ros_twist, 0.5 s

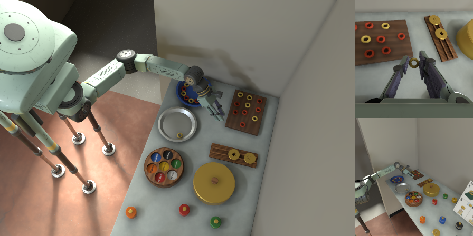R 805 290 78, 66 -17 -73, -12 -98 13, 25. Base. Camera 883 -435 1473, -17 41 -90, 92 39 1

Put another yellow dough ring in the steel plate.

twist: {linear: {x: -0.218, y: -0.051, z: -0.005}, angular: {x: 0.12, y: 0.02, z: -0.05}}
gripper: {position: 0.025}
cmd_vel: {linear: {x: 0.000, y: 0.000}, angular: {z: 0.000}}
